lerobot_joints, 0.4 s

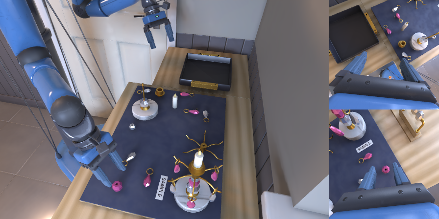R joints 40 -4 103 9 -74 160, 424 -465 104, 41 -16 -90, -35 -93 0, 48. L joints 0 -13 127 18 -90 145, 428 144 197, 39 -32 -86, -63 -78 0, 94. Torso joints 833. Base. Camera 634 -731 668, -16 69 -71, 98 22 0
{"right_j1.pos": 40.3, "right_j2.pos": -4.1, "right_j3.pos": 102.9, "right_j4.pos": 8.8, "right_j5.pos": -74.1, "right_j6.pos": 159.9, "right_grip.pos": 51, "left_j1.pos": -0.3, "left_j2.pos": -12.9, "left_j3.pos": 126.8, "left_j4.pos": 18.3, "left_j5.pos": -89.6, "left_j6.pos": 145.2, "left_grip.pos": 100, "t1.pos": 833.0, "forward.pos": 0.0, "left.pos": 0.0, "turn_left.pos": 0.0}

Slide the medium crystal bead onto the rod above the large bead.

{"right_j1.pos": 40.1, "right_j2.pos": -4.7, "right_j3.pos": 98.6, "right_j4.pos": 8.7, "right_j5.pos": -69.2, "right_j6.pos": 159.8, "right_grip.pos": 51, "left_j1.pos": -0.1, "left_j2.pos": -12.9, "left_j3.pos": 126.8, "left_j4.pos": 18.4, "left_j5.pos": -89.6, "left_j6.pos": 145.1, "left_grip.pos": 100, "t1.pos": 833.0, "forward.pos": 0.0, "left.pos": 0.4, "turn_left.pos": 0.0}
